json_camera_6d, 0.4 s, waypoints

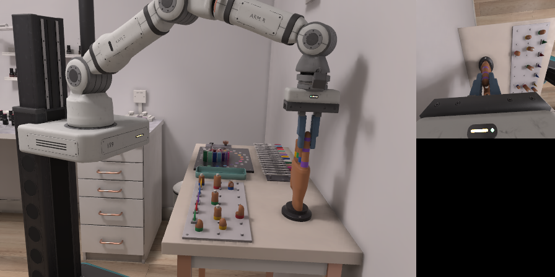R 222 10 794, -4 97 22, -100 -5 5, 14. Base. Camera 361, 3 -97 -22
{"arm": {"position": [0.222, 0.010, 0.794], "rotation": [-0.057, 0.222, -0.973, -0.998, -0.048, 0.047], "gripper": 0.014}, "base": [0.000, 0.000, 0.000]}

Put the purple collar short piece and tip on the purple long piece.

{"arm": {"position": [0.221, 0.005, 0.793], "rotation": [-0.056, 0.222, -0.973, -0.998, -0.049, 0.046], "gripper": 0.000}, "base": [0.000, 0.000, 0.000]}
